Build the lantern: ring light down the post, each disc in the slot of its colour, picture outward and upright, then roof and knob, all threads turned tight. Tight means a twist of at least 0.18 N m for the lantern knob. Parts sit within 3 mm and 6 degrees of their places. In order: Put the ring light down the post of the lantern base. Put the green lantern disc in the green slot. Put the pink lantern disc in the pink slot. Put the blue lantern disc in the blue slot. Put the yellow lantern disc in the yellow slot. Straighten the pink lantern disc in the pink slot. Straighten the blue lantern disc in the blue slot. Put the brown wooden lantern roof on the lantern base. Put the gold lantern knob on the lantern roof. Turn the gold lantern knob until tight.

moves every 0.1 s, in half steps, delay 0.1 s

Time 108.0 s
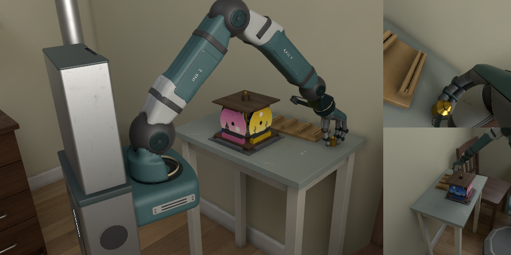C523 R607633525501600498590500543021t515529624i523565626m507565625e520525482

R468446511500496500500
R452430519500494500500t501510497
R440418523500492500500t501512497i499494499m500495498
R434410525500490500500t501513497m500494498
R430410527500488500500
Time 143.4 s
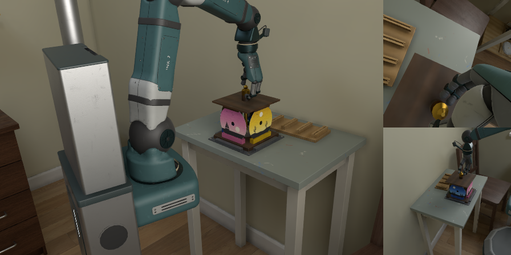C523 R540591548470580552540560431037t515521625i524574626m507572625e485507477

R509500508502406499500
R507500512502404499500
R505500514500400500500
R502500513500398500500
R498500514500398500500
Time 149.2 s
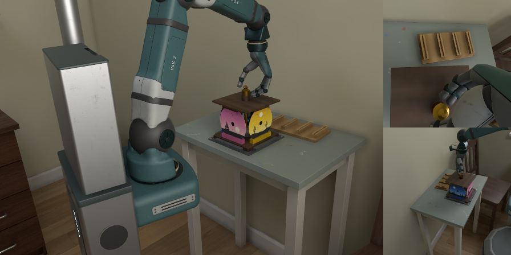C523 R541592549444583508583556499038t515520624i524573626m506573625e487508479

R492500506518412461500
R488500504515406454500
R487500502512406449500
R486502501508408444500
R484502499503414440500
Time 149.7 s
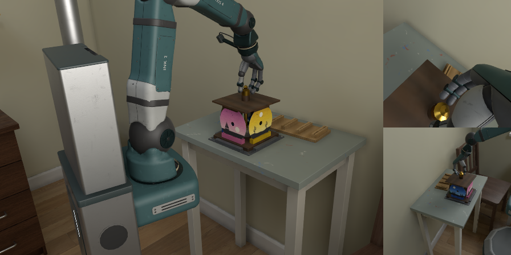C523 R540593550485598487567519572038t515520624i524573626m506573625e476505468

R484502499502428446500
R489502498499446456500
R494502499498468471500
R496502501500486487500t500506500i500493500m500495500
R498502501499496496500
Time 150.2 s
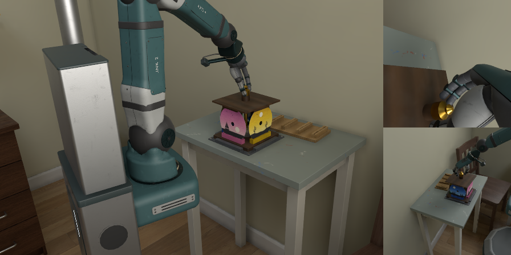C523 R539593549531595492525500597037t515520624i524572626m506573625e471504461

Ri500493500m500495500
R500500500500500500500t500505500i500493500m500495500
Rt500504500i500493500m500495500
Rt500499500i500498499m500495500
Rm500497500
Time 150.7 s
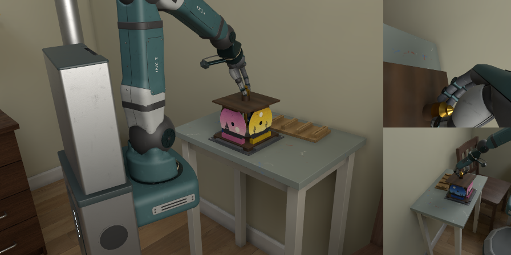C523 R539593550532595492524500597023t515526625i525564627m506565626e471504461

Rt501512497i499492497m500496498
Rt502522494i498487497m499491496
Ri498487497
hold
hold
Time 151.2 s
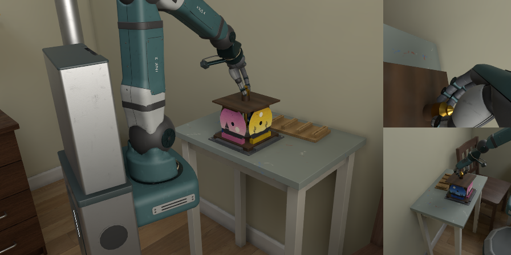C523 R539593550532595492524500597020t515528624i525561626m506563625e471504461

R502498499501502502500
R503498500502512509500
R504500499505522516500
R506500498508532524500
R508500497510540527500t504523493i497488496m500491496
R508500497515542526500t506525491i497487495m500489495
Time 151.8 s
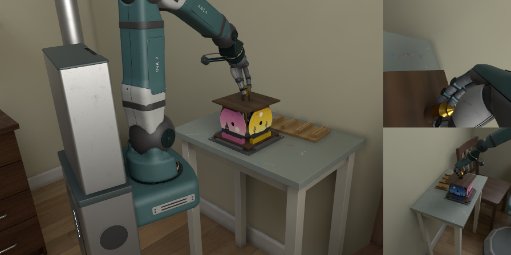C523 R539593550519598492539500592019t513528624i525560626m506564625e472504463

R508500494516542525500t507528490i497486495m500488495
R508500494518544524500t509528490
R508500494520544523500t511527491
R507500492523544520500
R506500491523542518500t514526491i496486494
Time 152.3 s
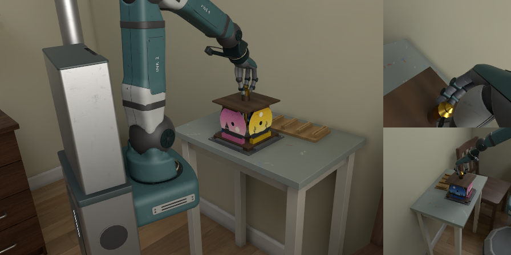C523 R539594550493599508575500566017t508529624i525559626m506563625e472504462

R504502492521534514500
R504502495516524511500t512520494i497489496m499490496
R502502496509514506500t504507499i499496499m500496499
Rt500498500i500501500m500501500
Rt501496500i500503500m500502500
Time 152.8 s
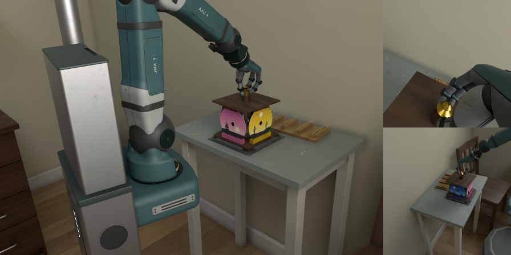C523 R539594549487596524588500547018t507530623i525561626m507565625e470504461

Rt501494500i500504499m500504500
R502500499t505490501i499512499m500510500
Rt506492501i499514499m500508500
Rt506496501i499508500m500504500
Rt504500500i499501500m500499500
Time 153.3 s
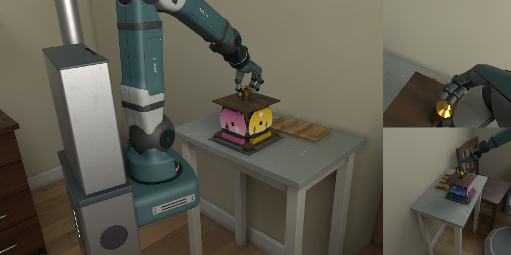C523 R539594549487596525588500547040t512520624i525574625m507574625e470504461

Rt502501500
Rm500499500
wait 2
R500498503482472489500
R498496507464442475500
R494498509461426464500
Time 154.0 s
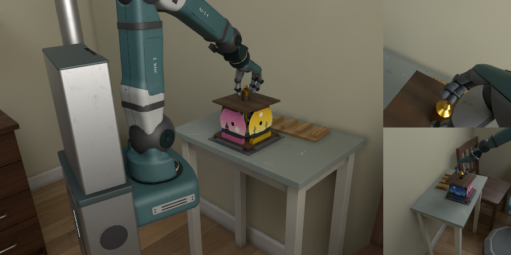C523 R540593549491599514580499559038t514520624i524573625m507573625e472504462

R492498506465422456500
R490500503472424453500
R488500501479434456500t501504500i500495500m500495500
R493500500488460471500
Rt501504500i500495500m500495500
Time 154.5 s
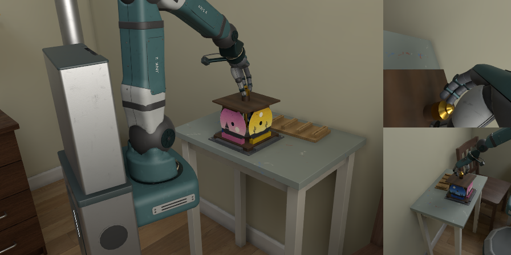C523 R539593549530595492527499596034t515522624i524571625m507571625e471504461

Rt500504500i500495500m500495500
Ri500495500m500495500
Rt500504500i500495500m500495500
Rt500504500i500495500m499500500
R500500500t500501500i500499500m500499500
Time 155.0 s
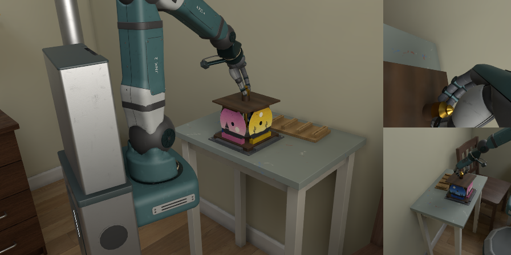C523 R539593549532595492524500597023t515526625i524563626m506565626e471504461

Rt501510498i499496499m500494498
Rt502519494i498491497m500489496
R500500500
Rt502520494i499490497m499489496
R500500500500502503500
R503500500502510509500t502521494
R504500499505522516500t502523493i498490497m500488495
R504500499510532523500t502525492i498489497
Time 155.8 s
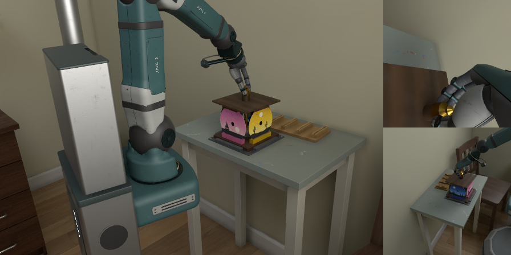C523 R539593549529595492528500596020t515528624i524561625m506563625e471504462

R506500498512540526500t504527490i497488496m499487494
R508500497513542528500t506528490m499486494
R506502495515544526500t508528490
R508502494518544524500i498490496
R507502492520544523500
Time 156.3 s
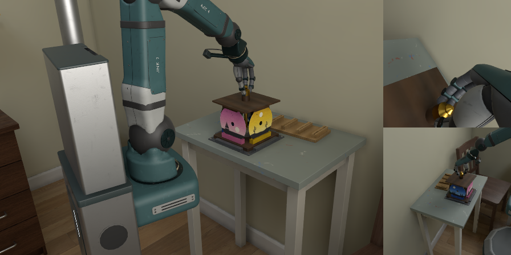C523 R539594550501600500563500578018t509529624i524560625m507563625e472504463

R506500491521544522500t513527490
R506500491522542519500
R506502491521534514500t517525491i497489496m498484494
R504502492516526511500t512519495i498491497m498488496
R504500495509514506500t505506499i499496499m499496499
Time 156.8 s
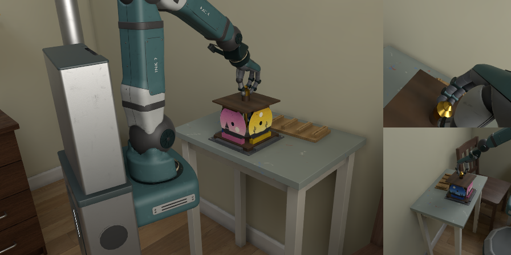C523 R539594549488597522586500551016t506532622i525561625m507564625e470504461

R503500498504506502500t500498501i500500499m501501500
Rt500496500i500502499m501503499
Rt501494500i500504499m501505499
Rt505489501i500511500m500509500
Rt507492501i500512500m500506500
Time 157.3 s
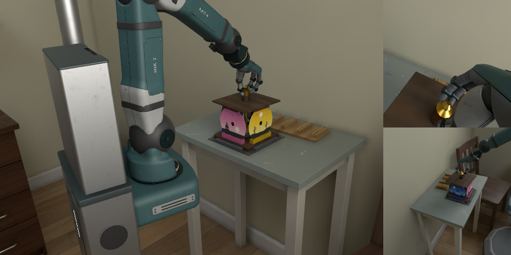C523 R539594549487596525588500547023t505528623i525564625m507567625e470504461

Rt507496501i499507500m499503500
Rt505499501
Ri499499500
hold
Rt501501500
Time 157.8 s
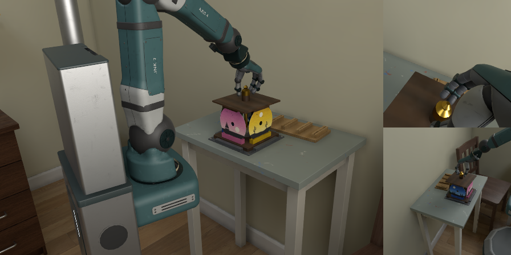C523 R540594549487596525588500547038t514520624i524573625m506573625e470504461

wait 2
R500498503480472487500
R498498507465442474500
R494500509461426464500
R490498507463420458500
R490498503471424454500
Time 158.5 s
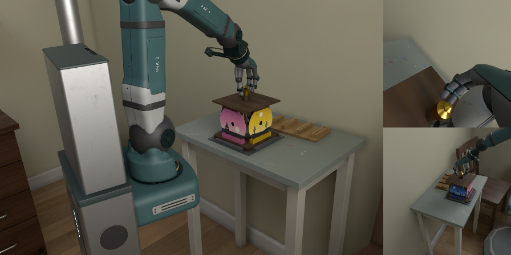C523 R539593549508600496554499584038t515521624i524573625m506573625e472504463

R488500501479434456500t500505500i500496500m500495500
R494500502488460471500
R497500502
Rt500504500i500497500m500495500
Rt500504500i500497500
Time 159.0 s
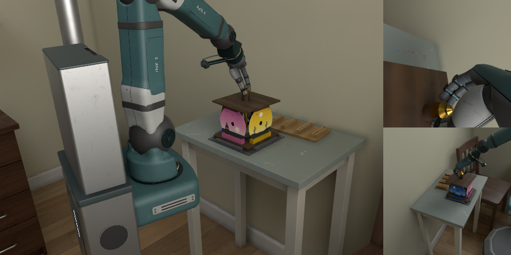C523 R539593549531595492524500597029t515525624i524569625m506569625e471504461

Rt500499500i500497500m500495500
Ri500497501m500495500
Ri500497501m500501500
Ri500496500m500501500
Ri500494500
Ri500494500
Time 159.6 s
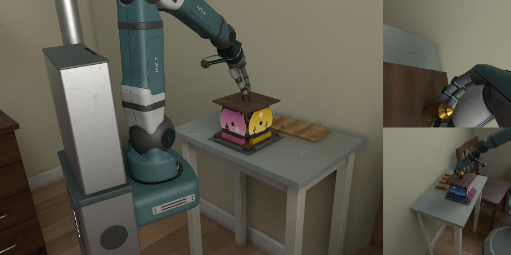C523 R539593549531595492525500597025t514525624i524564626m506566625e471504462

Rt501502500i499499500m500499500
Rt501510498i499496498m500495498
Rt502518496i498493497m500492497
Rt502519494i498490496m499491496
Rt502518495
R502500499500502500500t502519495i498490497m499491497
R503500500503510508500
R504500499505522516500
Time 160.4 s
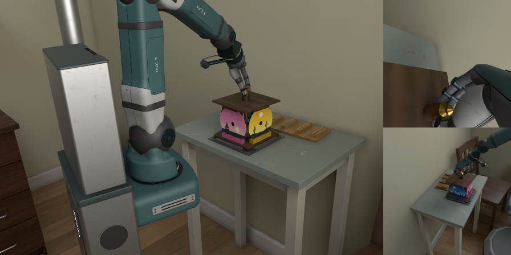C523 R539593549530595492526500597020t515528624i523562625m506564625e471504462

R506500498508532524500t502521493i499489496m500490496
R508502497512540526500t504524492i498488496m500488496
R508502497515544526500t506527491i498487496m500487495
R508500497516544525500
R508502494518544524500t509526491
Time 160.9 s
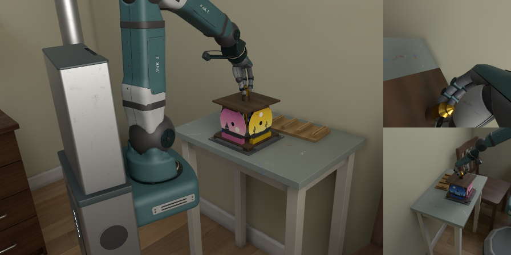C523 R539593550506600497556499583018t509528624i524559625m507564625e472504463

R507502492520544523500t511527491
R506500491521544522500
R506502491523542520500t513525491m499486494
R506502491521536514500
R506500491516526511500t512518495i497492497m499488496
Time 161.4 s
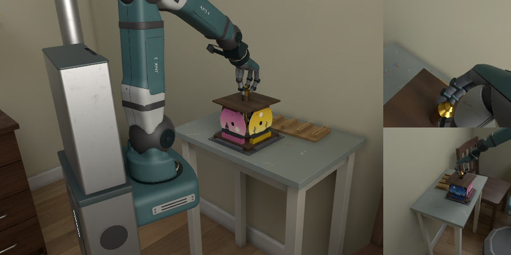C523 R539594550489598516582500557016t506531623i525559625m507565625e471504462

R505500494509514506500t505505500i499497499m499495499
Rt501497501i500501500m500499500
R505502496t502495501i500503500m500502500
Rt502494500i500505499m500504499
Rt506489500i500513499m500510499
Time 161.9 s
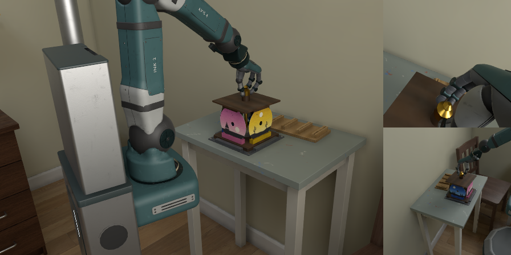C523 R539594549487596525588500547021t505528623i526562626m507567625e470504461

Rt507492501i500514499m500506500
Rt507496501i498510500
Rt505500501i498502500
hold
Ri500498500
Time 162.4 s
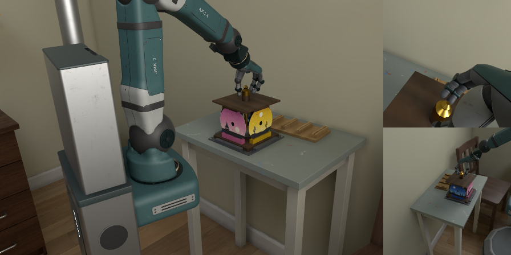C523 R540594549487596525588500547039t514520624i524575625m507574625e470504461

hold
hold
R500490500t501487500i500512500m500512500
R500476500t501482500i500517500m500517500
R500458500
R499442498
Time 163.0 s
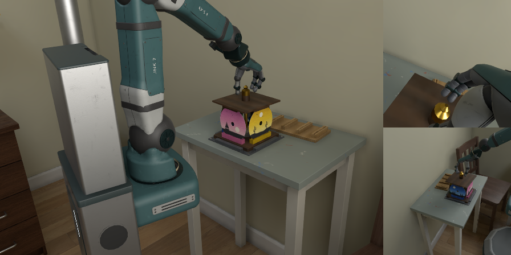C523 R540591549487596525588500547057t515511624i524583625m507583625e469504460

R500426500t500497500
R500418500
R500420500
R500428500
R500448500
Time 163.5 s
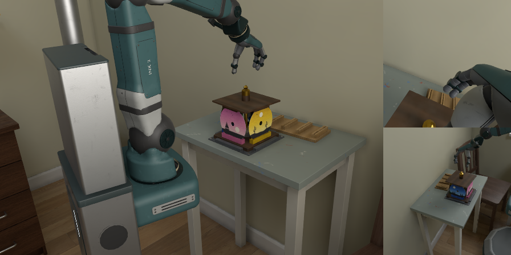C523 R540572549487596525588500547073t515503624i524590625m507590625e465504455

R500470500
R500486500
hold
hold
hold
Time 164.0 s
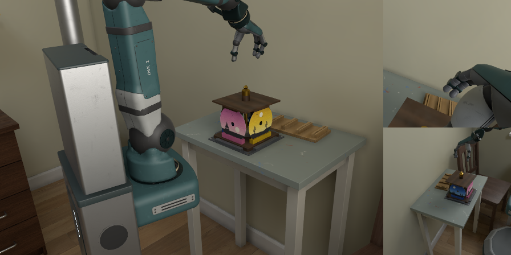C523 R540564549487596525588500547073t515503624i524590625m507590625e464504454

hold
hold
hold
hold
hold
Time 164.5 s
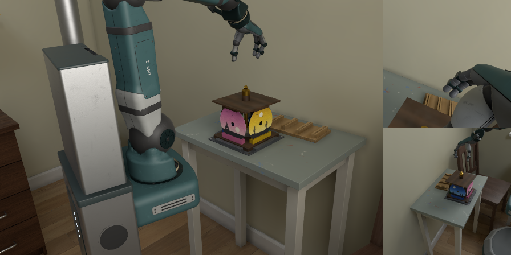C523 R540564549487596525588500547073t515503624i524590625m507590625e464504454

hold
hold
hold
hold
hold
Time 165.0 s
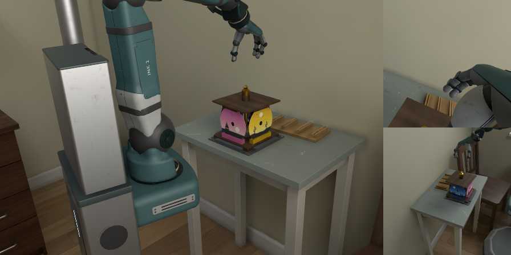C523 R540564549487596525588500547073t515503624i524590625m507590625e464504454

done
